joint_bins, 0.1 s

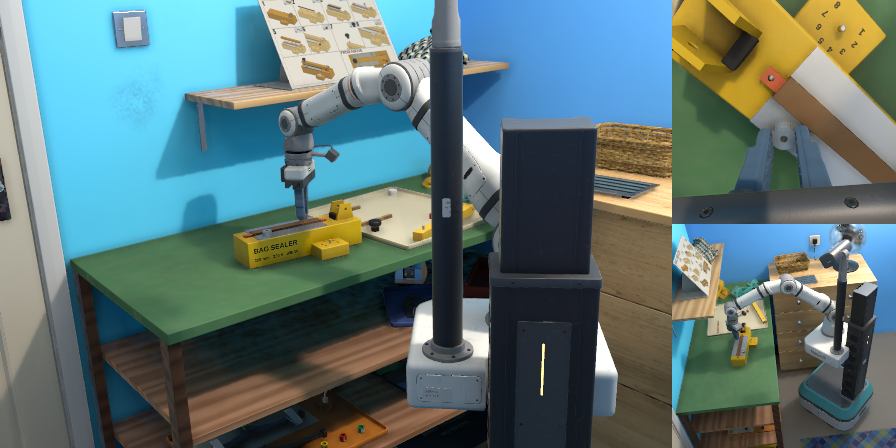R joints -52 43 70 0 67 -34, 460 521 93, 0 0 -100, -100 6 0, 19. Torso joints 388. Base. Camera -1305 112 624, 94 17 -30, 17 -98 -5

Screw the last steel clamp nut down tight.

128 128 128 129 128 173 1 128 128 128 128
